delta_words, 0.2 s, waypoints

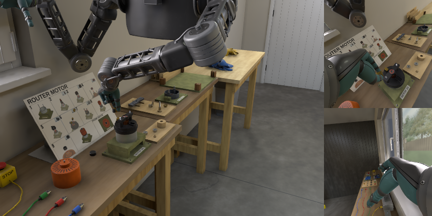R -489 123 1023, 22 62 -75, -74 -39 -54, 96, tips 15 -12 123, 21 106 124, 4 106 125, -13 107 122. L -186 482 1113, 21 97 14, 60 -1 -80, 2, tips 15 -34 124, 16 -57 125, 7 -45 63, -10 -43 55. Base. Camera 1548, 0 40 92, 100 1 0

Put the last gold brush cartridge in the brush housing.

Rt500500500 L right 9 down 2 away 4 cw 10 close 2t502488497i502510496m500500500r500501501 B500500500
